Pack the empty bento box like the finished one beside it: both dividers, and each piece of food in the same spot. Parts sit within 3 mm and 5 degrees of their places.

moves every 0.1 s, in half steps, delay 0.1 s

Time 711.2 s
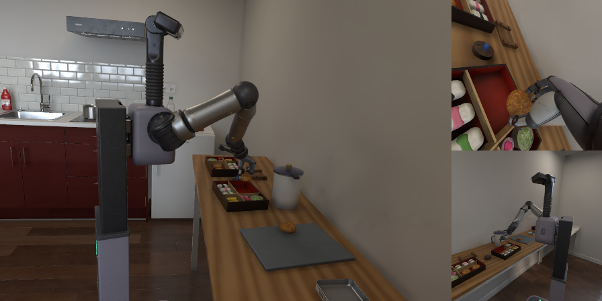C514 R530612590500600499576500565035t512506604i513571605m505537558r492535552e518518518

R487530583503468499500
R489528556503470499500
R493518528
R496508511500490500500
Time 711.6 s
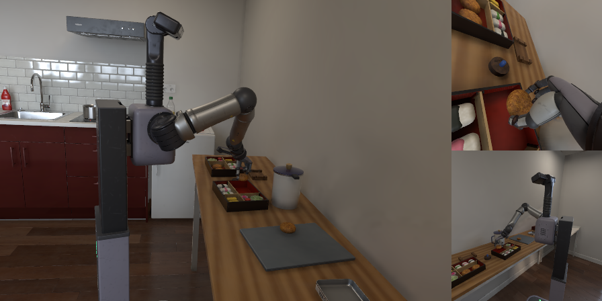C514 R528617602500600500564500577035t512506604i513571605m505537558r492535552e518523527

Rt501503500i500497500
hold
hold
R498510499
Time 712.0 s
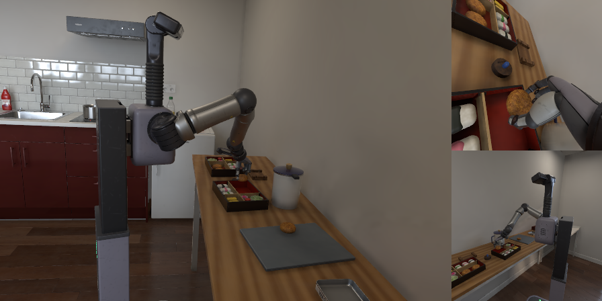C514 R528617602500600500563500578035t513506604i513571605m505537558r492535552e518523528

R497522498503500499500
R497532498
R498536499
R498538499
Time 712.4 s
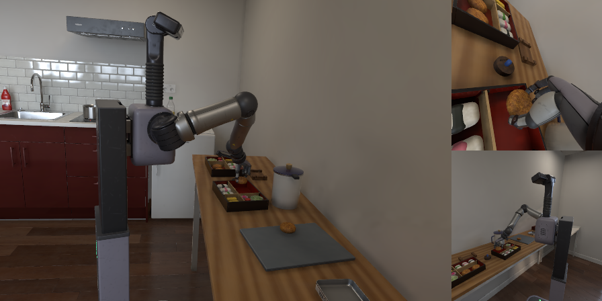C514 R527622602500600501563499578035t513506604i513571605m505537558r492535552e519527528

R498540499
R497534501
R497528501
R497520501
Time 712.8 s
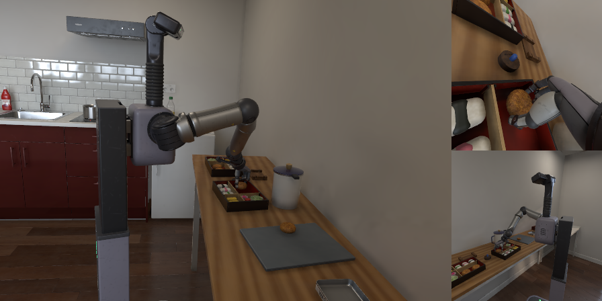C514 R527628601500600501563499578035t513506604i513571605m505537558r492535552e521532529

R497514501
R497508501
R499504502
Rt500501500i500499500
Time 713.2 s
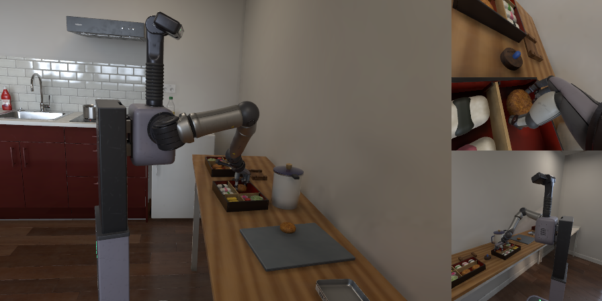C514 R527631602500600501563499578035t513506604i513571605m505537558r492535552e521534529

Rt500499500i500501500
Rt500498500i500502500
Rt500497500i500503500
Ri500502500
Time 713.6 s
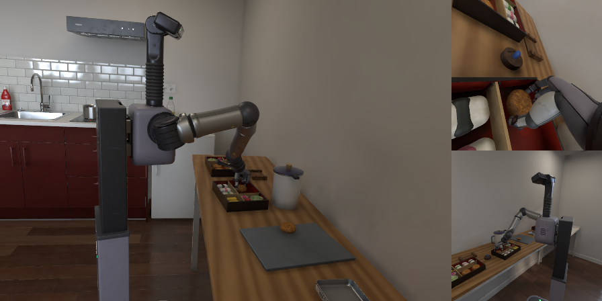C514 R527631602500600501563499578039t512504604i513574605m505537558r492535552e521534530

Rt500499500m500500501r500500501
Ri500501500m500500502r500499502
Rm500500503r500499503
hold
Rm500500502
Rr500500501
R498496499
R498484499
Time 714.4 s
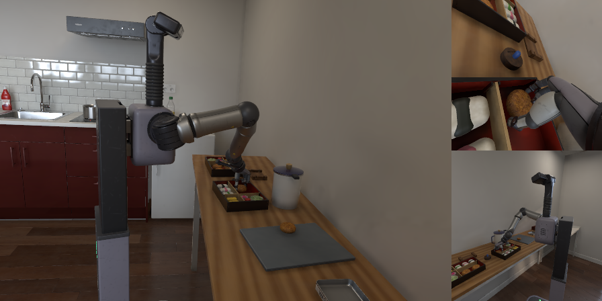C514 R527631602500600501563499578040t513503604i513575605m505537562r492534555e521534530

R498466499t500498500i500502500e495474493
R497442501e489456491
R498428496498502499500e484442484
R496430479498512499500
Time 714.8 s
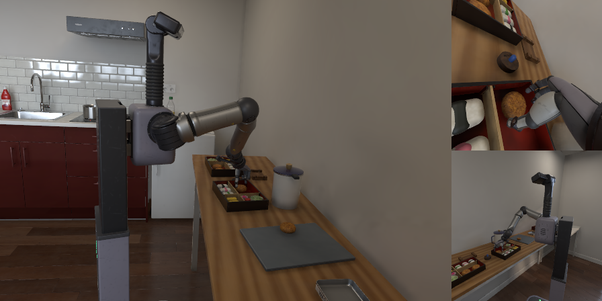C514 R527623601500600501563499578042t512502604i513577605m505537562r492534555e520528528

R495442453500526500500
R492458426499538502500
R492466405500544500500
R494476393500546500500
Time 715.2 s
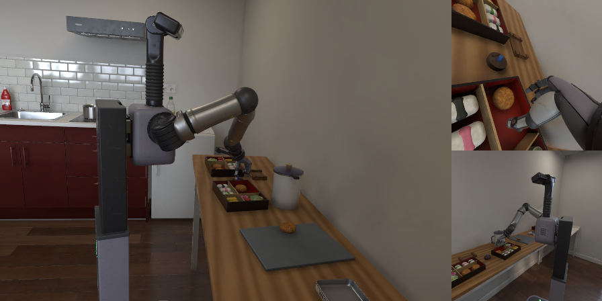C514 R527614591500600501576500565042t512502604i513577605m505537562r492534555e518520520

R499480389500546500500
R505486387499546502500e497484425
R511488389497546501500e495488424
R517490390497548501500e494494423
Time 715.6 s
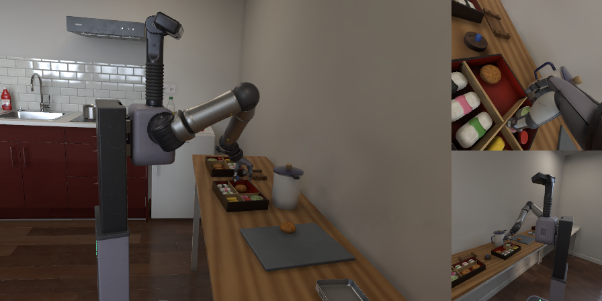C514 R527611572500600501591500542043t512502604i513577605m505537562r492534555e518517506

R522492393498548499500
R528494394498548499500
R533494394498548499500
R539496396498546499500
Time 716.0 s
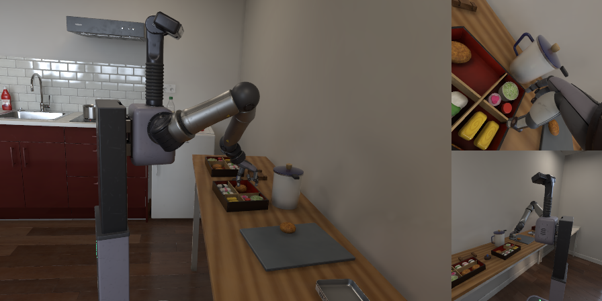C514 R532610553500600500599500514043t512502604i513577605m505537562r492534555e516516493

R543498398500546500500
R548500401500546500500e479512428
R553502404500548500500e479516435
R560502408497548501500e483518444
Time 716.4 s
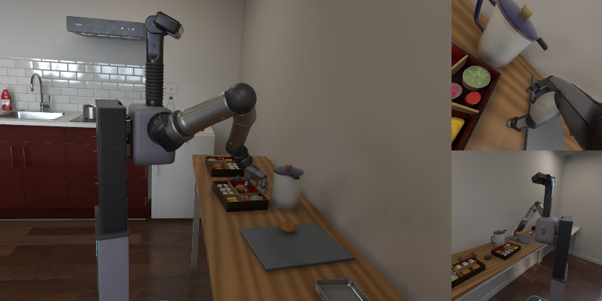C514 R540610535500600501599500487043t512502604i513577605m505537562r492534555e512518480

R565504411497548501500
R569508415498548499500
R572512419498546499500
R572516426498546499500
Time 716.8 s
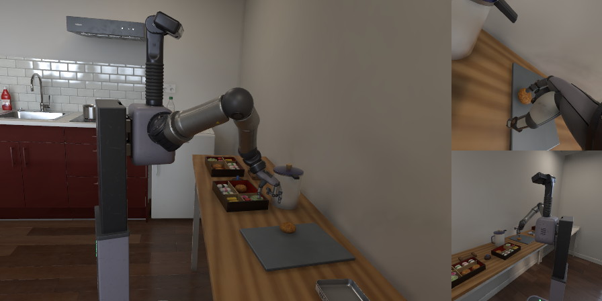C514 R552612520500600500591500459043t512502604i513577605m505537562r492534555e510521474

R568522433500546500500
R560526444500548500500
R548528456498548499500
R531526470498544499500
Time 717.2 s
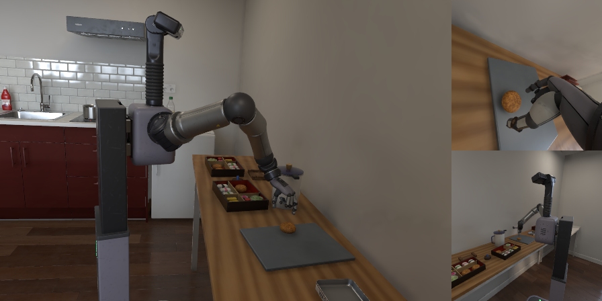C514 R563616509500600500576500435043t512502604i513577605m505537562r492534555e513524476

R517520482498538499500
R507512492500524500500
R501504498
hold
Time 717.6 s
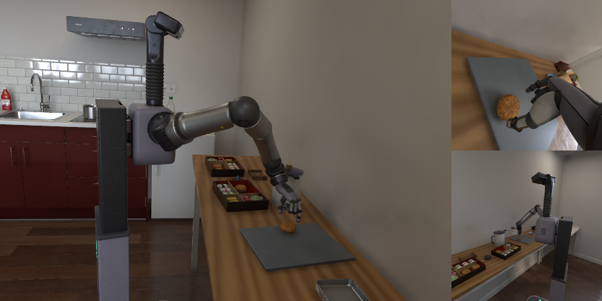C514 R566619507499600500564500423043t512502604i513577605m505537562r492534555e516526479

hold
R497518498501502498500
R498538496
R498548496
R498542499
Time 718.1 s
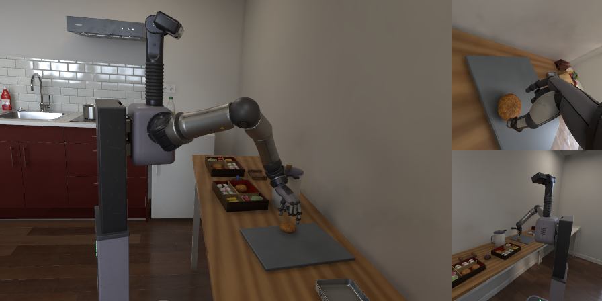C514 R565623506500600500563500423043t512502604i513577605m505537562r492534555e517529480

R499530502
R498520503
R499512502
R499506502
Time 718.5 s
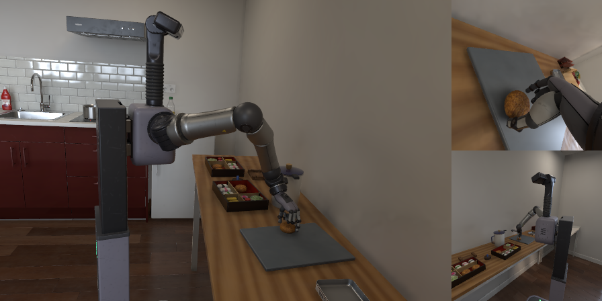C514 R565629506500600500564500423043t512502604i513577605m505537562r492534555e519531482

hold
R497500501
hold
Rt500505500i500495500
hold
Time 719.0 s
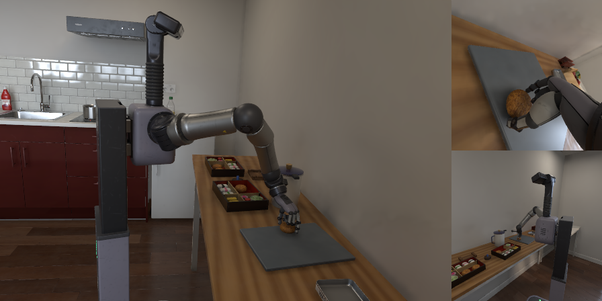C514 R565629506500600500564500423041t512502604i513576605m505537562r492534555e519531482

Ri500495500
Rt500504500i500495500
Rt500501500i500498500
Rt500502500i500497500m500500498r500500498
Rt500503500i500496500
Rm500500497r500500497
Rt500504500
hold
Rm500500499
